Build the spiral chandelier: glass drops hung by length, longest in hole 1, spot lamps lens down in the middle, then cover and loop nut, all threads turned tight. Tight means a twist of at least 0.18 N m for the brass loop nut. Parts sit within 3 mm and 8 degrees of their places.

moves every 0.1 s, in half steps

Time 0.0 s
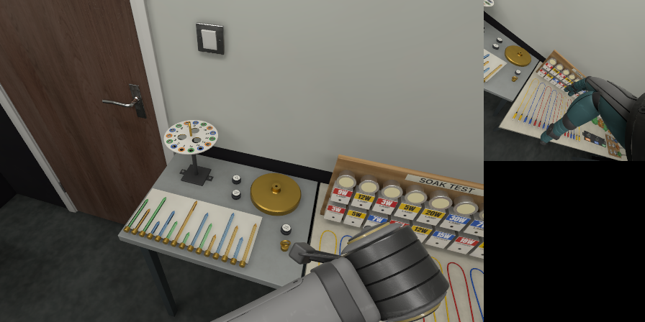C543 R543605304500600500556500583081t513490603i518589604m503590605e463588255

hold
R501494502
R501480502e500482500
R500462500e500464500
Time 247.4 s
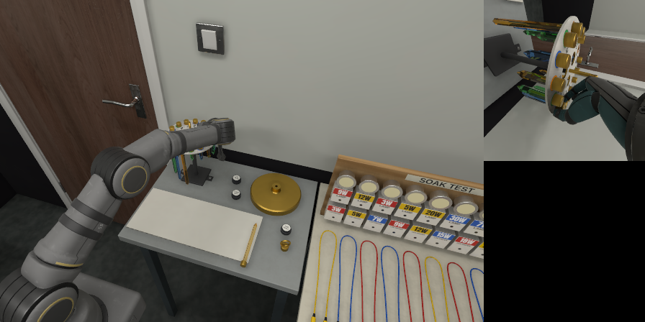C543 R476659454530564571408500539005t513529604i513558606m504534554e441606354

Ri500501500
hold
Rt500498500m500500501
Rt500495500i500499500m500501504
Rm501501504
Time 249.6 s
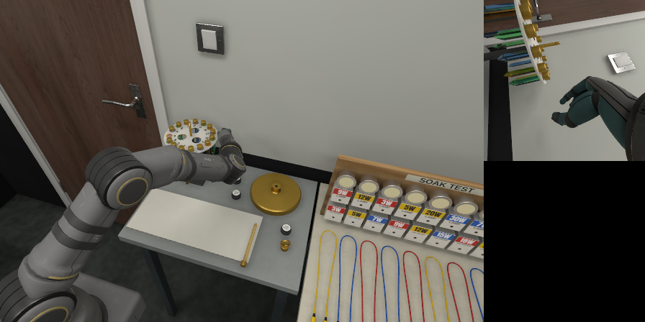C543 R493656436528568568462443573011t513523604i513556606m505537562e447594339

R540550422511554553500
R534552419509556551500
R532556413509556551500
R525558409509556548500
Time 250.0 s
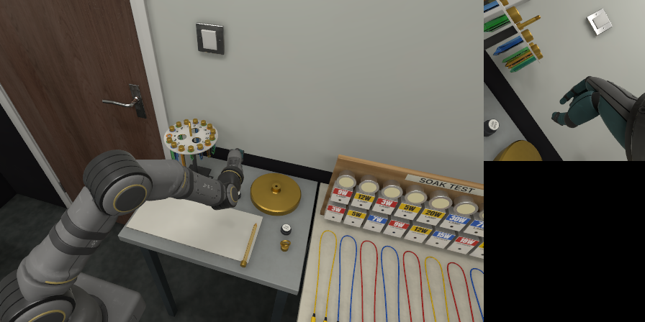C543 R500665421528573563509433574011t513523604i513556606m505537562e449592334

R521558407508556547500
R515560404507556546500
R510560401508558544500
R505558397510558543500
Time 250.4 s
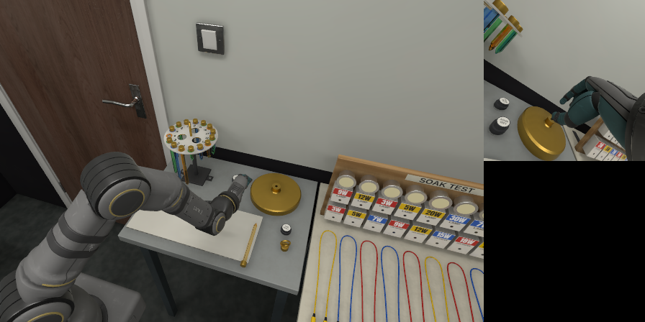C543 R503676404527577557551438560011t513523604i513556606m505537562e449590332

R501556395508560541500
R496552392508560539500
R490550389509560536500
R486546388509562533500
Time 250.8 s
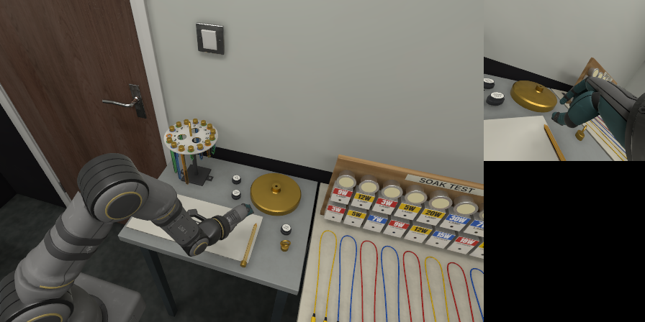C543 R502686385527581552582452531011t513523604i513556606m505537562e449589329

R485544386510562532500
R482540386509564527500
R479536383509566524500
R479530397509558519500
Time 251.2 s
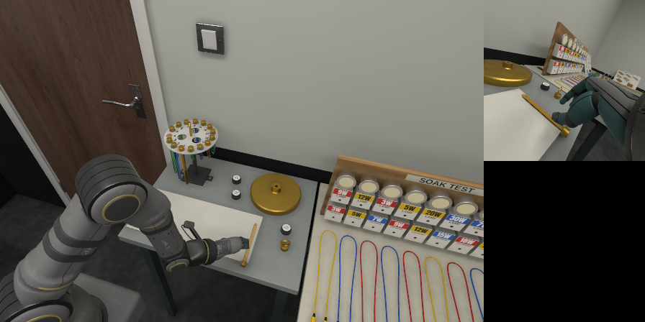C543 R499694363532583545594467493011t513523604i513556606m505537562e449588328

R483522423507544513500
R490516454504528507500
R497510479501516504500
hold
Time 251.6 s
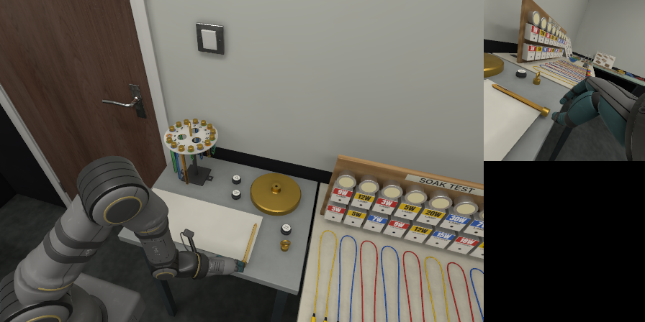C543 R497697352536584541592474472011t513523604i513556606m505537562e450589328

R501502499
hold
hold
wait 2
R508508509510496496500
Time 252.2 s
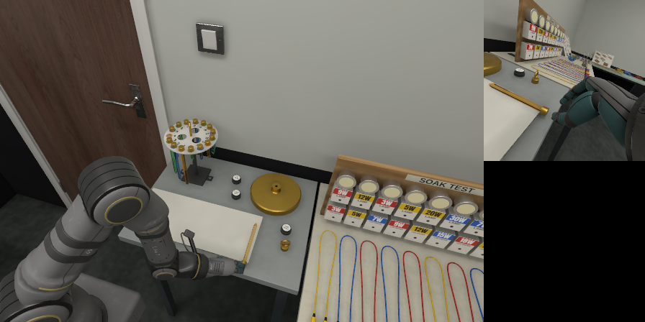C543 R497697352536584541592474471011t513523604i513556606m505537562e450589328

R516518515519492494500
R523530519523490492500
R522536521521490494500
R516536518517494495500
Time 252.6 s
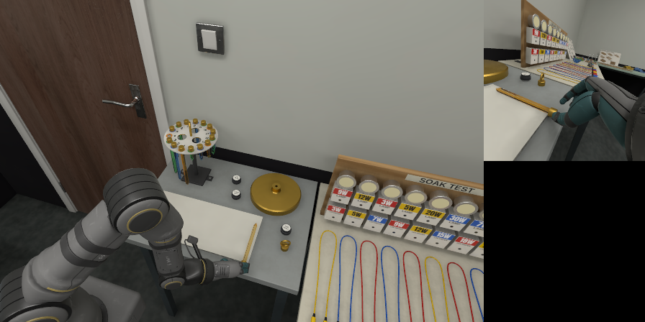C543 R501703356537576553593474473011t513523604i513556606m505537562e457596329

R511534515511496498500
R507524510
R503518506
R503508503
